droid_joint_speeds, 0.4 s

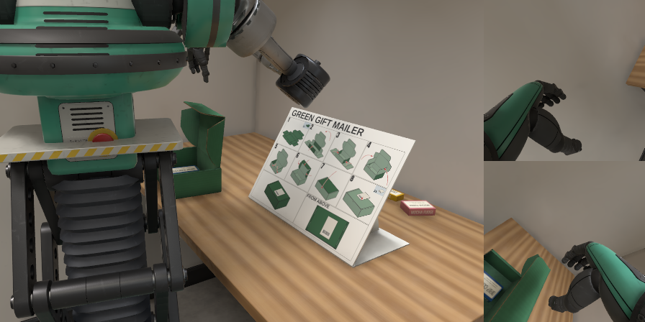R joints 17 51 -9 124 35 -74 15, 499 -284 1132, 27 -16 -95, 94 25 23, 65, tips 16 7 125, 21 87 125, 4 87 126, -12 87 122, -28 89 109. L joints 46 35 -20 115 30 -91 12, 545 222 1249, 33 16 -93, -93 26 -28, 80, tips 15 1 124, 21 -94 125, 4 -94 125, -12 -95 122, -28 -95 107. Torso joints 400. Base. Camera -720 -62 1265, 91 -27 -32, -28 -96 1

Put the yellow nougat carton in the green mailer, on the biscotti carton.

[-0.65, 0.12, 0.77, -0.11, 0.10, 0.04, 0.08, 0.37, 0.000, 0.007, 0.000, 0.000, -0.002, 0.000, 0.000, 0.000, 0.000, 0.000, 0.000, 0.000, 0.000, 0.000, 0.000, -0.01, 0.00, 0.01, -0.01, 0.00, 0.02, -0.01, 0.17, 0.000, 0.000, 0.000, 0.000, 0.000, 0.000, 0.000, 0.000, 0.000, 0.000, 0.000, 0.000, 0.000, 0.000, 0.000, 0.002, 0.000, 0.000, 0.000]
